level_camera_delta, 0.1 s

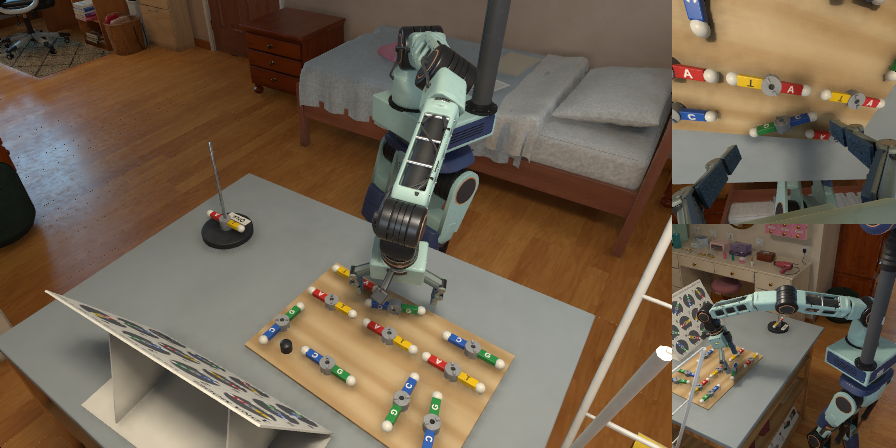R 109 733 684, 6 94 34, -98 -2 21, 138. Base. Camera 1641, -1 63 78, 100 2 0

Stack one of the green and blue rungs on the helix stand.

R500512502500500500500 B500500500
